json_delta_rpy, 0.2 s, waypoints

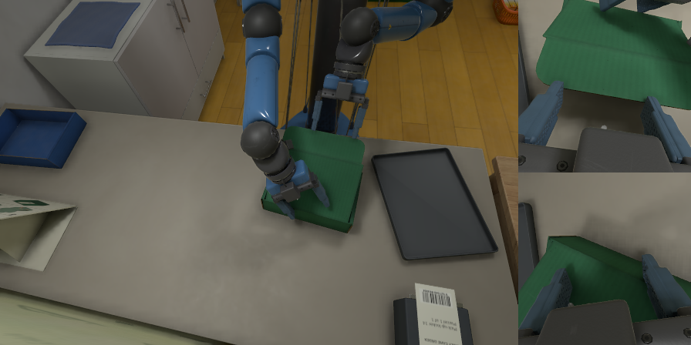R 622 15 94, 19 51 -84, 39 -82 -42, 80. L 435 45 169, 60 -4 -80, -6 -100 0, 88. Base. Camera 877 21 719, -45 -20 -87, -26 96 -9

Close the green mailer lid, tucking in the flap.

{"right": {"position": {"x": -6.2, "y": 0.0, "z": -1.9}, "rotation": {"roll": 0.0, "pitch": 0.3, "yaw": -0.2}}, "left": {"position": {"x": 0.4, "y": 0.2, "z": -0.3}, "rotation": {"roll": 0.1, "pitch": 0.0, "yaw": 0.1}}, "base": {"forward": -0.1, "left": 0.0, "turn_left": 0.0}}
